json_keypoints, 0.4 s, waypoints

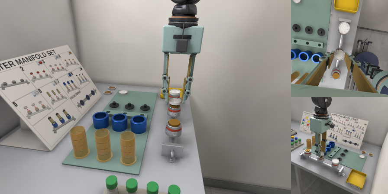R 552 -309 130, 0 0 -100, -100 -1 0, 47. Camera 582 267 389, 13 -90 -43, -99 -15 2
{"arm": {"points": [551.4, -308.7, 250.0, 585.2, -308.8, 130.0, 518.0, -309.5, 129.9]}}

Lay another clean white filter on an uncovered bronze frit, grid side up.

{"arm": {"points": [550.9, -308.8, 247.0, 583.3, -308.6, 127.0, 518.7, -309.2, 127.0]}}
